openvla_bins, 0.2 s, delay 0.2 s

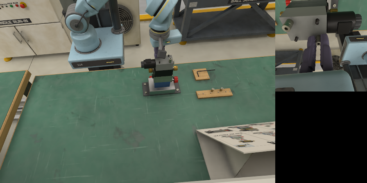R 78 -144 623, 4 56 82, -97 22 -10, 9. Base. Camera 654, -5 -56 -83

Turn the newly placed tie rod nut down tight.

123 127 121 127 128 128 85 128 128 128
